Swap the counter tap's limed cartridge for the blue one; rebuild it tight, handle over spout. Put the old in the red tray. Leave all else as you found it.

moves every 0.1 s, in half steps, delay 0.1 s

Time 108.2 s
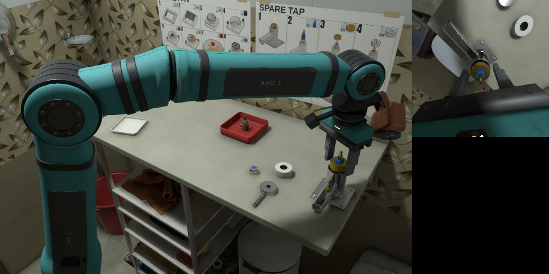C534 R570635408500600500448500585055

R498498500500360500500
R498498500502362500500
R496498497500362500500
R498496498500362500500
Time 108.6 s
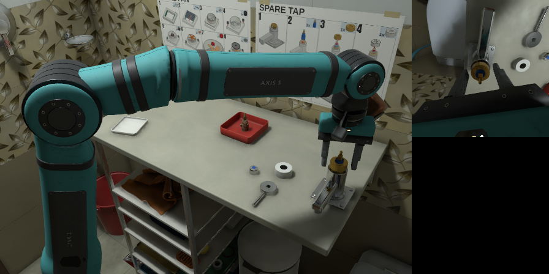C534 R570635408500600500402500519055

R498496498500362500500
R498496500502362500500
R498498500500362500500
R496498499500360500500
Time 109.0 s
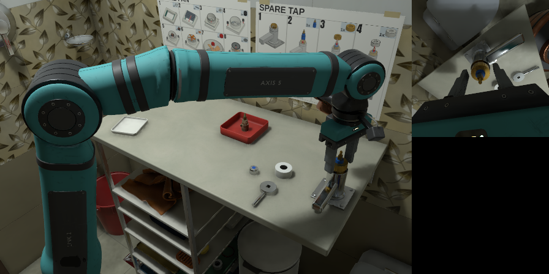C534 R570635408500600500420500440055

R496496499500360500500
R498496500500368500500
R498496498500408500500
hold
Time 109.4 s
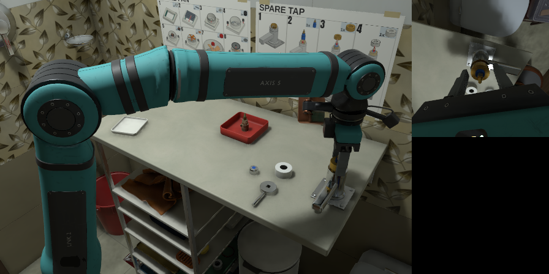C534 R570635408500600500489500401055

hold
hold
R498498500500500500500
R498498500500500500460
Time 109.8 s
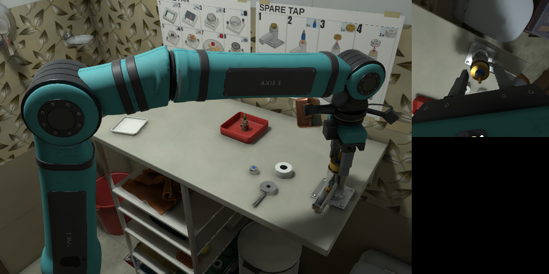C534 R570635408500600500501500400055

R498498500500500500460
R498496500500500500460
R496496497500500500490
R496496497500526500490
R496496497500570500490
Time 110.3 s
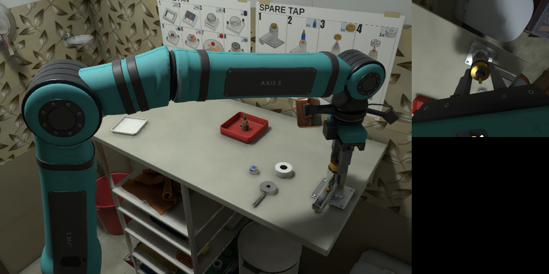C534 R570635408500600500501500400038

R496496497500610500500
R496496497500632500500
R496496499500638500500
R496496499500640500500
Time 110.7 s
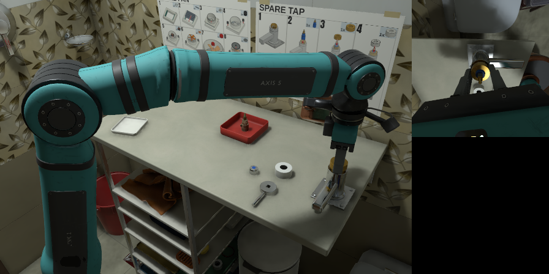C534 R570635408500600500451500413038

R498496500500640500500
R498496498500640500500
R498496498500640500500
R498496498500640500500
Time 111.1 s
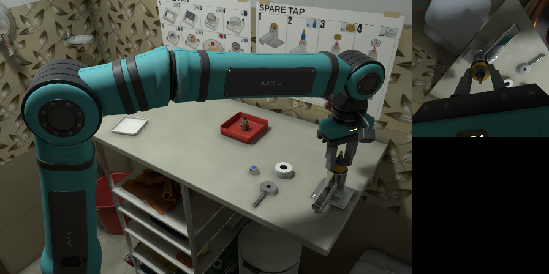C534 R570635408500600500402500478038

R498496500500638500500
R498496500500638500500
R498496500500638500500
R498496500500640500500
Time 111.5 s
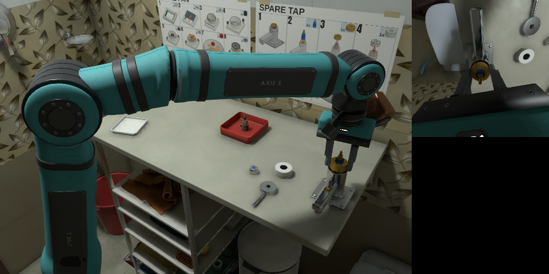C534 R570635408500600500419500558038

R498496498500640500500
R498496498500638500500
R498496498500638500500
R498496498500638500500
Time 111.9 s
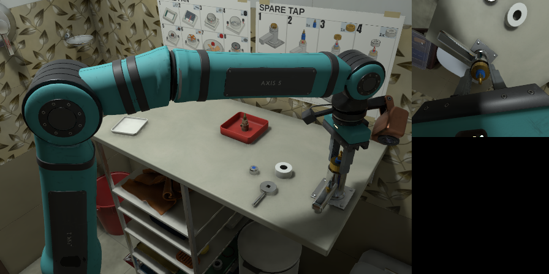C534 R570635408500600500489500599038

R498496498500640500500
R498496498500640500500
R498496498500638500500
R498496498500638500500
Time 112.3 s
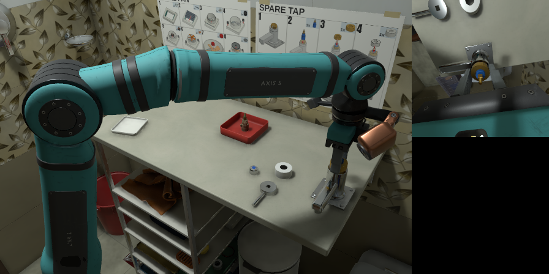C534 R570635408500600500566500575038

R498496498500638500500
R498496498500640500500
R498496498500640500500
R498496498500638500500
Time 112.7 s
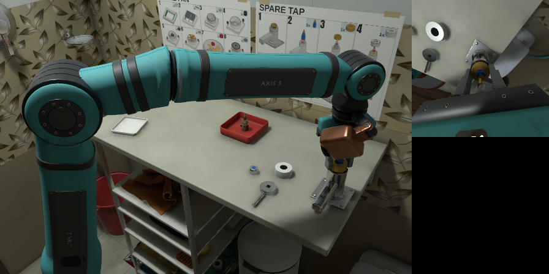C534 R570635408500600500600500501038

R498496498500638500500
R498496498500638500500
R498496498500614500500
R496496497500570500500
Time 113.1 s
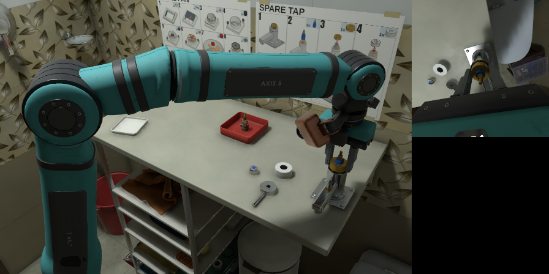C534 R570635408500600500568500427038

hold
hold
hold
R496496497500452500517
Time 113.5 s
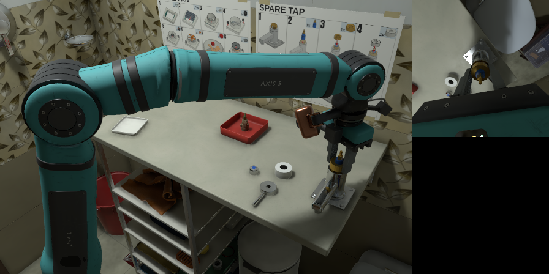C534 R570635408500600500542500409038

R496496497500406500500
R498496498500370500500
R498498500500362500500
R498498500500362500500
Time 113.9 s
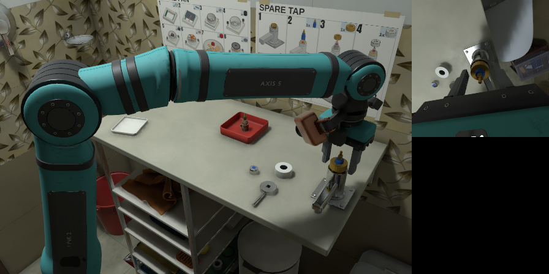C534 R570635408500600500576500435055

R498498500500360498500
R498496500500362498500
R498496500500362498500
R496496499498362498500
